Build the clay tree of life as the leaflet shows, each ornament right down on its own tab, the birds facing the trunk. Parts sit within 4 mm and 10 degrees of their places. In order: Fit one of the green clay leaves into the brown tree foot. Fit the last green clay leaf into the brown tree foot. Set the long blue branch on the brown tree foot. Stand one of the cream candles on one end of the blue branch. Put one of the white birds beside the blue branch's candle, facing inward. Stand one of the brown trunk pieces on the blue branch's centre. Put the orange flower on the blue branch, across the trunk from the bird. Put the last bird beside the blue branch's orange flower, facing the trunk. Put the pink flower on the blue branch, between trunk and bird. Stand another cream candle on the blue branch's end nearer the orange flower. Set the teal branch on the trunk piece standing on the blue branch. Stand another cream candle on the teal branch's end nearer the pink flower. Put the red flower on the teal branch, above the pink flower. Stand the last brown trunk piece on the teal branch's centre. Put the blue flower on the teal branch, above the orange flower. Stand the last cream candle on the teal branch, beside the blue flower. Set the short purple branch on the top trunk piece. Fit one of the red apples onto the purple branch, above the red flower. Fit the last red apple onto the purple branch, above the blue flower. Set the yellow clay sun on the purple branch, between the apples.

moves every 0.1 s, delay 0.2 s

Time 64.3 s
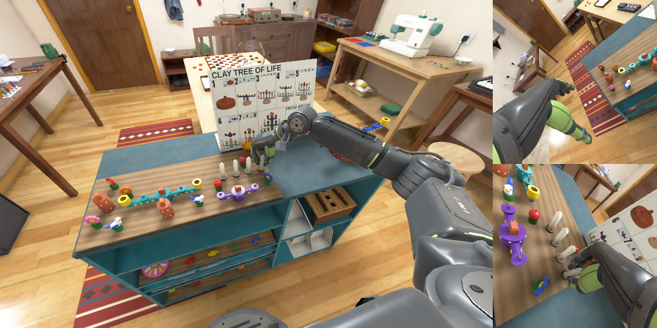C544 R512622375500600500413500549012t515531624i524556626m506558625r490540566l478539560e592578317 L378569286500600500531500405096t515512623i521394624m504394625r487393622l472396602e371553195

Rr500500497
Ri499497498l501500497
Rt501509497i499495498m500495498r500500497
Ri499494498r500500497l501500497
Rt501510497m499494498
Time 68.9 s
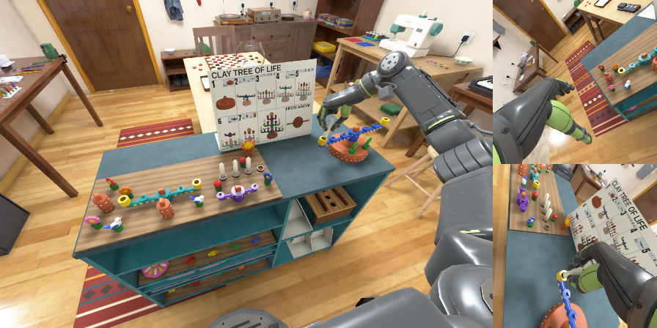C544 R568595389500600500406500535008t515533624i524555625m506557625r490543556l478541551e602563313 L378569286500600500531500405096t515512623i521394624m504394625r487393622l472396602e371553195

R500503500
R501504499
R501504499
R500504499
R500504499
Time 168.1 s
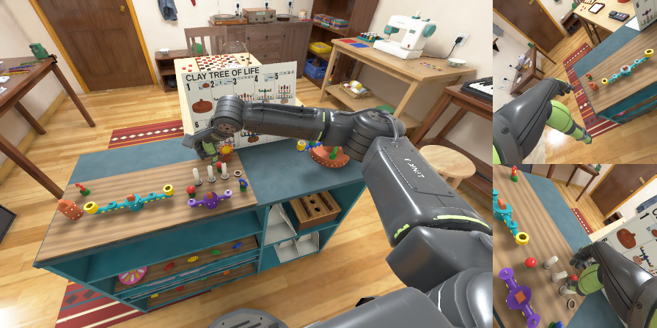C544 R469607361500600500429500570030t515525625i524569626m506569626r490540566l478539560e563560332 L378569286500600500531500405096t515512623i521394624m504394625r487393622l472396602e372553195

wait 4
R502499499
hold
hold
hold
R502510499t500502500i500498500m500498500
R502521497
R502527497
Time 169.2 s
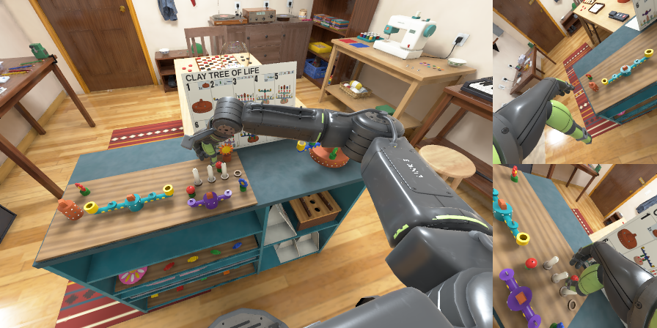C544 R469609361500600500429500570029t515525625i524569626m506569626r490540566l478539560e563561332 L378569286500600500531500405096t515512623i521394624m504394625r487393622l472396602e372553195

R501525499e498509499
R501521500e499507499
R501514500
R501508499
hold
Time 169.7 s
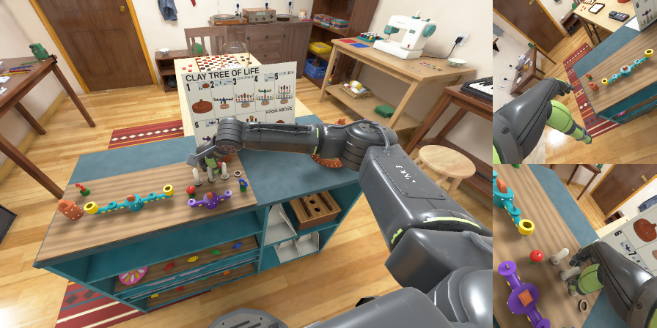C544 R469622361500600500429500570026t515526625i524567626m506567626r490540566l478539560e563567331 L378569286500600500531500405096t515512623i521394624m504394625r487393622l472396602e372553195

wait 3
Rt500506500i500494500m500494500
R500498499
Rt500506500i500494500m500494500
Rt500506500i500494500m500493500
Rt500505500i500494500m500494500
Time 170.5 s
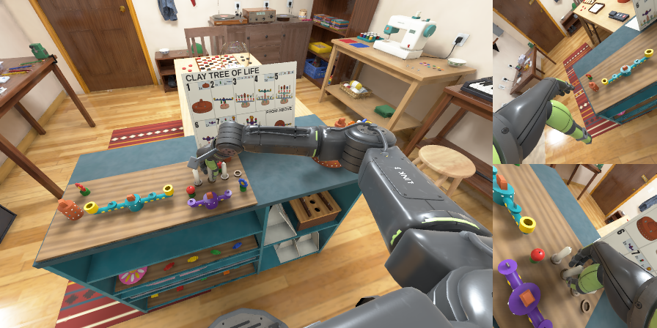C544 R469622361500600500429500570016t515531625i524562626m506562626r490540566l478539560e562567331 L378569286500600500531500405096t515512623i521394624m504394625r487393622l472396602e372553195

Rt500501500i500494500m500498499
Rt500503499i500497499m500497498
Rt501510497i499497498m500494497r500500499l500500499
Rt501516495i499496498m500492497r500500497l501500497
Ri499495498
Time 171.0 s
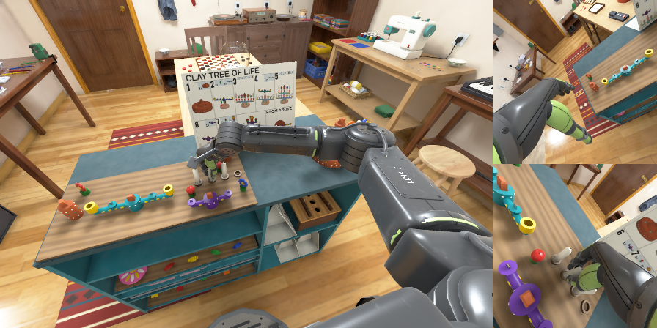C544 R469622361500600500429500570010t515533625i524556626m506559626r490540566l478539560e562567331 L378569286500600500531500405096t515512623i521394624m504394625r487393622l472396602e372553195

Rt501514496r500500497l501501497
Rt501513496r500500497l501501497
hold
Rr500500497l500500498
R501496499
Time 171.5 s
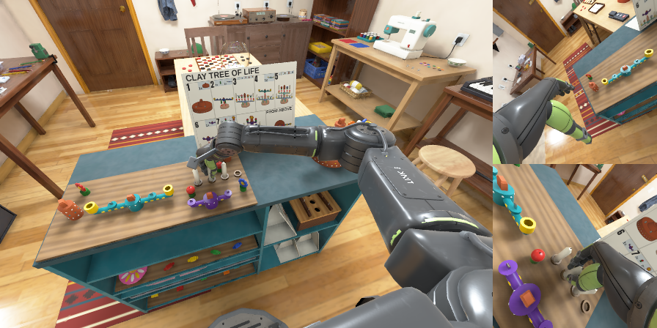C544 R469622361500600500429500570008t515535625i524557625m507559626r490540561l479540555e562567331 L378569286500600500531500405096t515512623i521394624m504394625r487393622l472396602e372553195

R501480499r500501497l500500498
R502461500
R507448501i498494498l500501498
R515444503500502500500r499501498
R531451509500507500500e522475497
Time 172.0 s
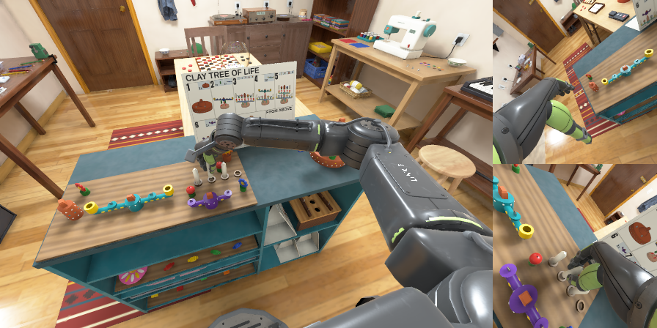C544 R469614361500600500429500570008t515535625i524557625m507559626r491541558l479540553e563564331 L378569286500600500531500405096t515512623i521394624m504394625r487393622l472396602e372553195

R546463515499511500500r499501499l500501499e531480494
R555474518499513500500t501515495i499493498m499491496r500502499e538486489
R558483519500513500500t501517494m499490495
R559487520500513500500i498492497
R560489520500513500500t501512496i498495498m499492497
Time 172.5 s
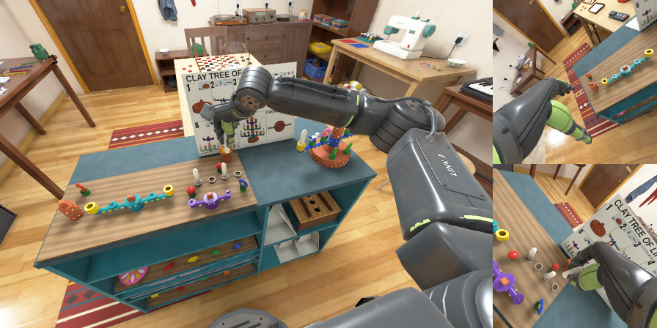C544 R487592367500600500440500580008t515535625i524557625m507558626r490542556l478541551e576553329 L378569286500600500531500405096t515512623i521394624m504394625r487393622l472396602e372553195

R560490520500513500500
R560490520500513500500e529494482
R560489520500514500500
R559489520500514500500
R560490520500513500500
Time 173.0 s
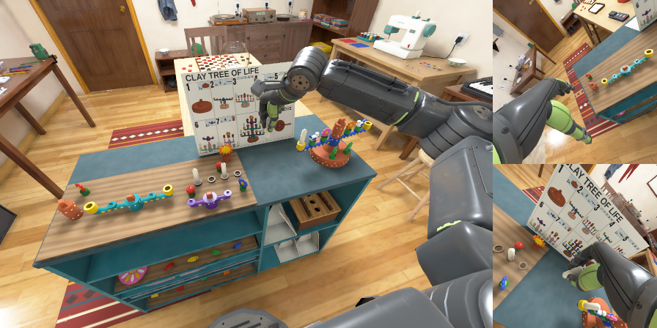C544 R519586379500600500461500592008t516535625i523557626m506558626r490543556l478542551e595551320 L378569286500600500531500405096t515512623i521394624m504394625r487393622l472396602e371553195

R560490520500513500500
R559489520500513500500
R559489520500513499500t500513496m500493497e510494490
R559490520500513499500i499494498
R559490519500514500500t500515495i499493497m500492496
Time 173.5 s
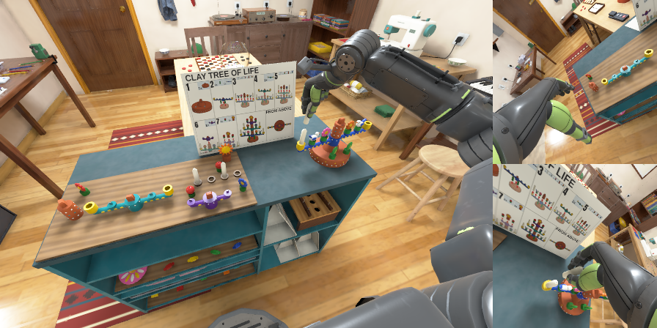C544 R551580391499600500486500599008t516535625i523557626m506558626r490543556l478542551e605550312 L378569286500600500531500405096t515512623i521394624m504394625r487393622l472396602e371553195

R560490519500514500500t500517494i499492497m500491496
R559489520501513500500
R558490520501513500500
R558492520500513499500
R556497520500513499500
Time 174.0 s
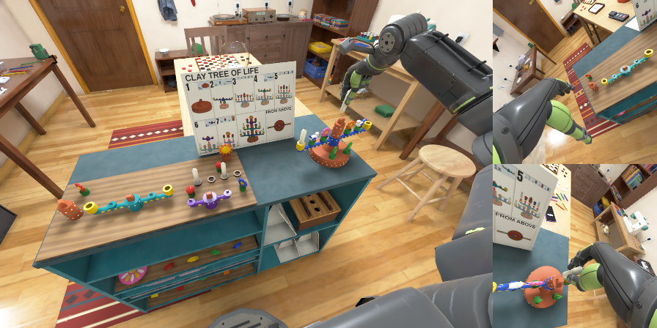C544 R586575403499600500513500599007t515535625i524556625m506558626r490543556l478542551e606548310 L378569286500600500531500405096t515512623i521394624m504394625r487393622l472396602e371553195

R553504519501513499500e483492514
R543517515501510499500
R530528511501505499500
R516533506501502499500
R505531502
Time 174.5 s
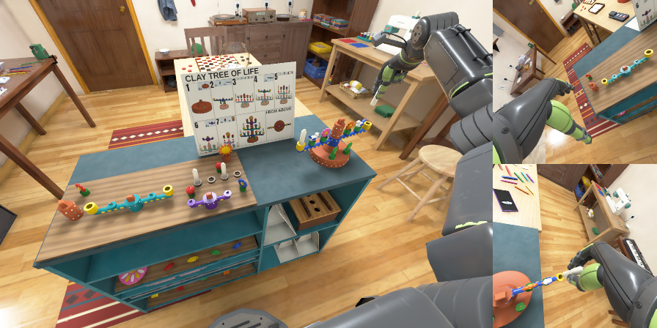C544 R612578413499600499533501594007t515535625i524556625m506558626r490543556l478542551e599546316 L378569286500600500531500405096t515512623i521394624m504394625r487393622l472396602e371553195

R500523500t500515495i498494498
R499514500t500512496i499495499m500492497
R500508499
R500505499i499495498
R499503499
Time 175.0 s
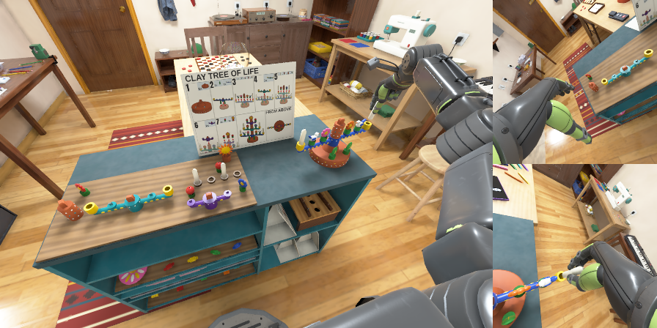C544 R616593415500600500535500594007t515535625i524556626m507558626r490543556l478542551e599552317 L378569286500600500531500405096t515512623i521394624m504394625r487393622l472396602e371553195

R499501499
R500501499
hold
R499500499
hold
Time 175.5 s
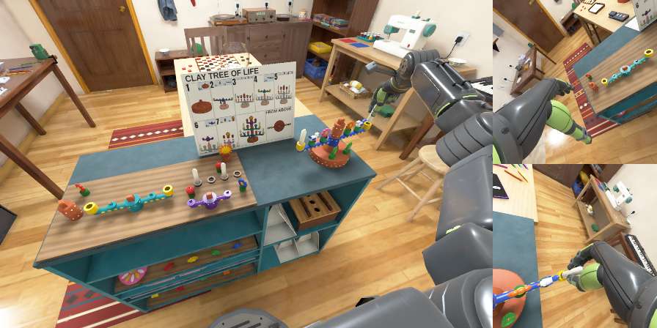C544 R616595414500600500535500594008t515535625i524556625m507558627r490543556l478542551e599553316 L378569286500600500531500405096t515512623i521394624m504394625r487393622l472396602e371553195

R500499499
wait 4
R499499499
R498499499
hold
hold
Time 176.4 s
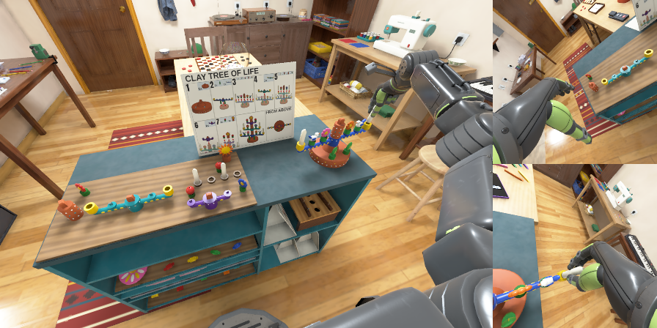C544 R616595415500600500535500594008t515535625i524556625m507558627r490543556l478542551e599553316 L378569286500600500531500405096t515512623i521394624m504394625r487393622l472396602e371553195

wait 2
R501499499500500499500
R501500500500500498500
R501500501500500497500
R501501500
R501501499500500499500
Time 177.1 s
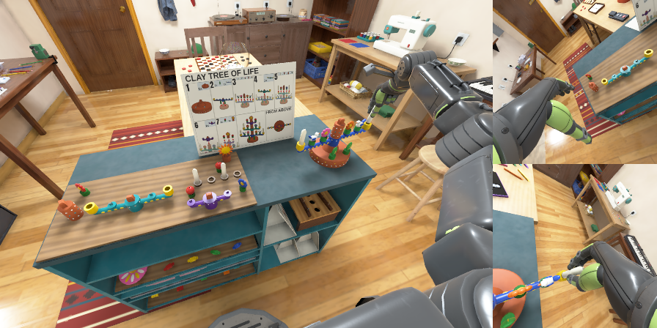C544 R616595415502600500535499594008t515535625i524556625m507558627r490543556l478542551e599554316 L378569286500600500531500405096t515512623i521394624m504394625r487393622l472396602e371553195

Rt501513496m499491496 L500499499
R500500499
R500501499
R499502499
R500503499
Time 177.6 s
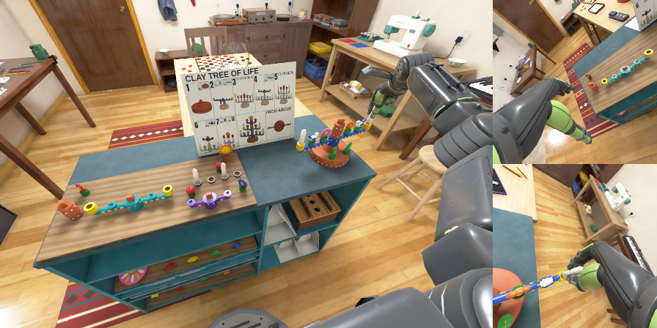C544 R616597415504600500535499594007t515535625i524556625m507558626r490543556l478542551e599554317 L378569286500600500531500405096t515512623i521394624m504394625r487393622l472396602e371553195

R500503499
R500504499
R500504499
R500504499
R500504499
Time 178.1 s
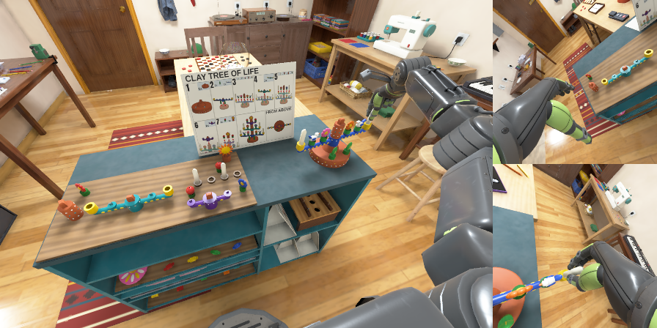C544 R616599415504600500535499594007t515535625i524556625m507558626r490543556l478542551e599555316 L378569286500600500531500405096t515512623i521394624m504394625r487393622l472396602e371553195

R500503499
hold
hold
hold
Rt501507498i499498499m500495498
Rt500501500i500499500m500499500
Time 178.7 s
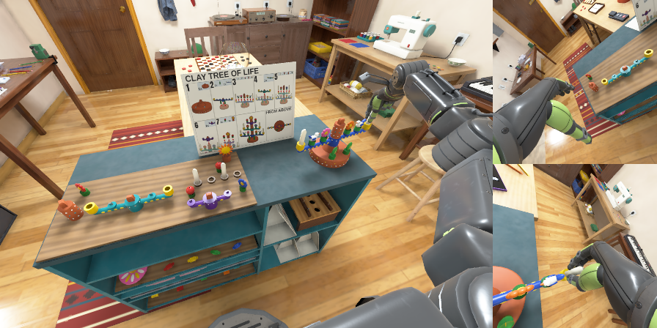C544 R616601415503600500535499594007t515535625i524556625m507558626r490543556l478542551e599556316 L378569286500600500531500405096t515512623i521394624m504394625r487393622l472396602e371553195

Rt500498500i500502500m500502500
Rt500496500i500504500m500504500
Rt500492499i501509500m500510499r500499502l500499501
Ri500509500r500498504l500499503
Rt499496500i499505500m500504499r500496505l501498506
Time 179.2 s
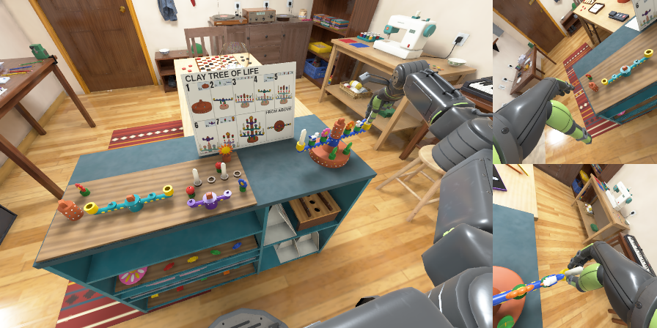C544 R616601415504600500535499594014t516532625i524560625m507561626r490543556l478542551e599556316 L378569286500600500531500405096t515512623i521394624m504394625r487393622l472396602e371553195

Rt499500500r500498506
Rr500500504l500499502
Rt500501500r500501503l500500502
Rr500500502
Rr500500502
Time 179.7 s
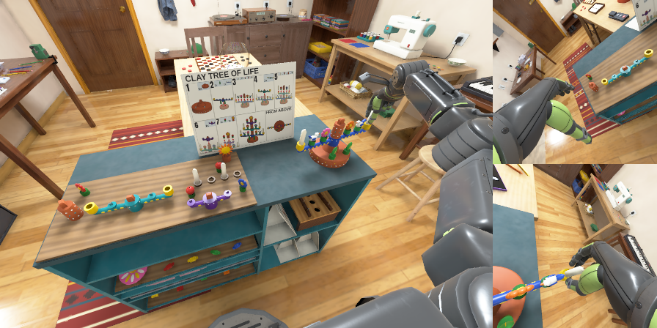C544 R616601415503600500535499594025t515527624i524566625m507567625r490540563l479539556e599556316 L378569286500600500531500405096t515512623i521394624m504394625r487393622l472396602e371553195

Rm500499500r500500502l500500502
R500490499t500489500i500511500m500510500
R500471499t500483500i500517500m500517500
R492456496500499500500
R478452490500497500500l501500500e509481491
R464461485500495500500
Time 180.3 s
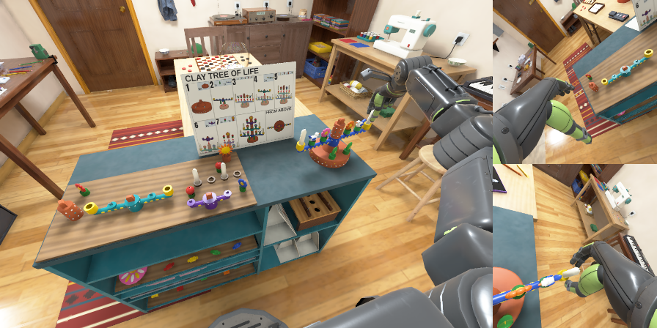C544 R616593415503600500535499594049t515515625i524579625m507579626r490540566l478539559e599552316 L378569286500600500531500405096t515512623i521394624m504394625r487393622l472396602e371553195

R450479479500492500500
R442495477500490500500
R440505476500490500500
R438508476499490501500
R439510476499490501500e502502498
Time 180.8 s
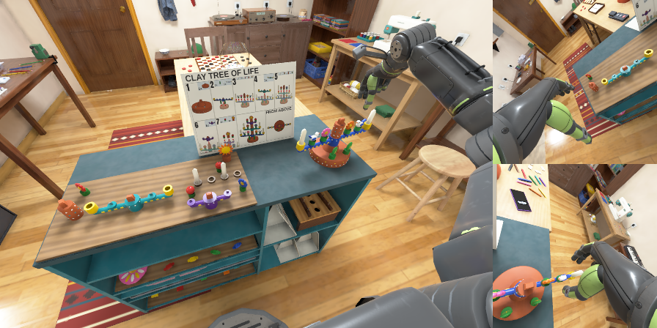C544 R595580407504600501524498597058t515510624i524583625m507584625r490541566l479539559e606550310 L378569286500600500531500405096t515512623i521394624m504394625r487393622l472396602e371553195

R438510476499489501500e499500501
R439510476499489501500
R439510476499489501500
R439510477500490501500
R439510476500490501500
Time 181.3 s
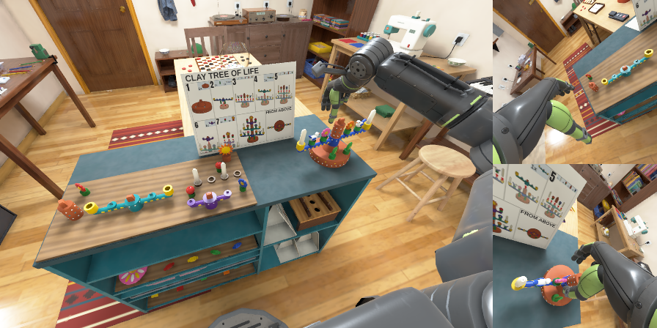C544 R559586392503600501503499600058t515510624i524583625m507584625r490540566l479539559e606552310 L378569286500600500531500405096t515512623i521394624m504394625r487393622l472396602e371553195

R440510476499489501500e481501516
R440510477499489500500e478500518
R440509477500490500500e475502519
R440510476500490501500e471503520
R441509476500490501500e468503519
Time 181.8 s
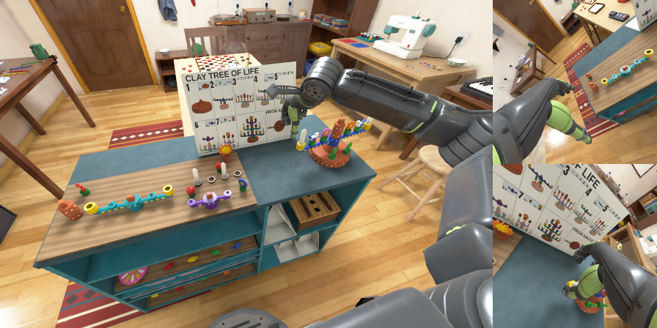C544 R530591381502600501485499599058t515510624i524583625m507584625r490540566l479539559e599553317 L378569286500600500531500405096t515512623i521394624m504394625r487393622l472396602e371553195

R440509476500489500500e465503519
R440509477499489500500e461505518
R440509477499490501500e456503517
R441509477500490501500
R442509476500490500500
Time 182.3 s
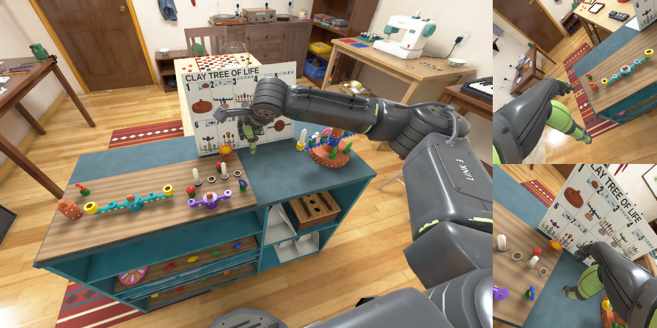C544 R497597367502600501466500594058t515510624i524583625m507584625r490540566l479539559e580554328 L378569286500600500531500405096t515512623i521394624m504394625r487393622l472396602e371553195

R442509476500490501500
R441510476500490501500e450504505
R441509476500490501500 Le500499499
R441508476500489501500
R441508476500489501500
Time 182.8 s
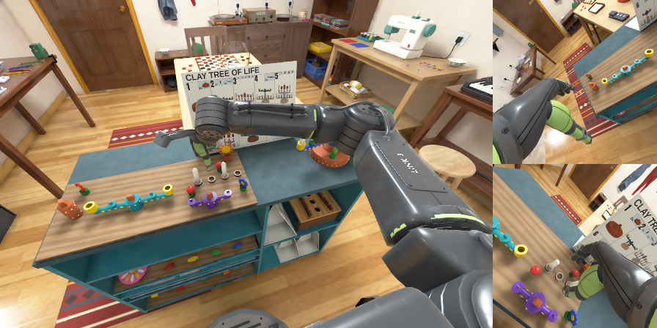C544 R461602353501600500447500585058t515510624i524583625m507584625r490540566l479539559e548555333 L378568286500600500531500405096t515512623i521394624m504394625r487393622l472396602e371552196

R442511476500490500500
R444509477501490501500
R448509479500491501500
R455508482500492501500
R465507486500494501500e467502484
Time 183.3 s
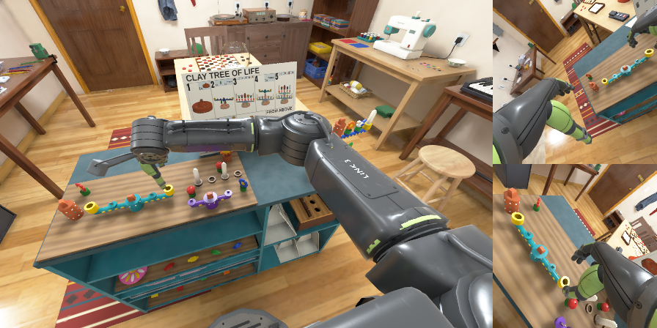C544 R432608341501600500433501574058t515510624i524583625m507584625r490540566l479539559e526560328 L379569286500600500531500405096t515512623i521394624m504394625r487393622l472396602e372553195

R475508490501496501500
R485506494501497501500
R494503497
hold
hold
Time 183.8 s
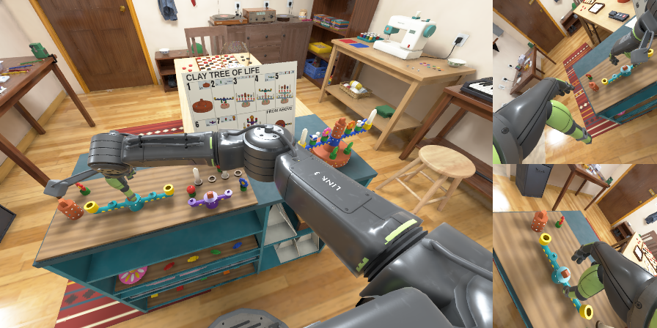C544 R414612334501600500426500567058t515510624i524583625m507584625r490540566l479539559e510562321 L379568286500600500531500405096t515512623i521394624m504394625r487393622l472396602e372553196

hold
hold
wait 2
R503499500
hold
hold
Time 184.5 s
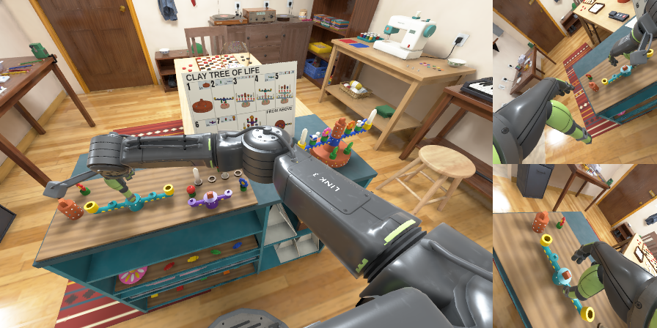C544 R414613334500600500425500567058t515510624i524583625m507584625r490540566l479539559e510562320 L379568286500600500531500405096t515512623i521394624m504394625r487393622l472396602e372553196

hold
R502513500t500504500i500499500m500499500
R502526501t501508500i500496500m500496500r500500498l500500499
R501528501t500504500i500498500m500498500r500499500l500499500
R501521500t500499500l500500501
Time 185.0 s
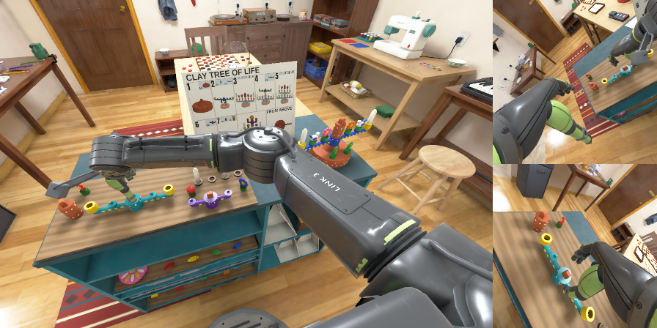C544 R414615334500600500425500567058t515511624i524583625m507584625r490540566l479539559e510563321 L379568286500600500531500405096t515512623i521394624m504394625r487393622l472396602e372553196

R501511499r500500501l500500501
hold
hold
hold
R501499500
